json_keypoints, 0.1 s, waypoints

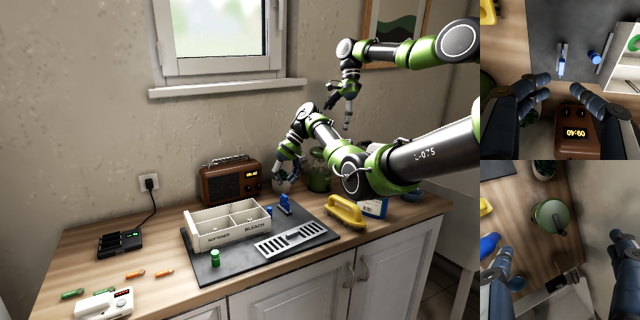R 819 -105 333, 38 5 -92, 92 -15 37, 126, tips 0 -75 146, 12 74 147, -12 74 147. L 742 157 144, 14 1 -99, -6 100 0, 26, tips 0 22 145, 12 -21 147, -12 -21 147. Camera 5 574 533, 89 -30 -35, -33 -94 -5
{"right": {"points": [773.2, -110.4, 443.9, 751.5, -93.5, 306.1, 885.6, -116.1, 359.8], "thumb": [0.0, -74.8, 145.6], "index": [11.5, 73.6, 146.7], "middle": [-11.5, 73.6, 146.7]}, "left": {"points": [724.5, 156.0, 262.4, 740.2, 179.9, 143.6, 742.9, 134.3, 143.6], "thumb": [0.0, 22.1, 145.4], "index": [11.5, -20.6, 146.7], "middle": [-11.5, -20.6, 146.7]}}

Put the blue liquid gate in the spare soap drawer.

{"right": {"points": [773.4, -110.5, 443.8, 751.0, -93.5, 306.2, 885.3, -116.2, 359.0]}, "left": {"points": [725.0, 156.2, 227.5, 740.7, 180.3, 108.7, 743.4, 134.3, 108.7], "thumb": [0.0, 22.5, 145.7], "index": [11.5, -21.0, 146.8], "middle": [-11.5, -21.0, 146.8]}}
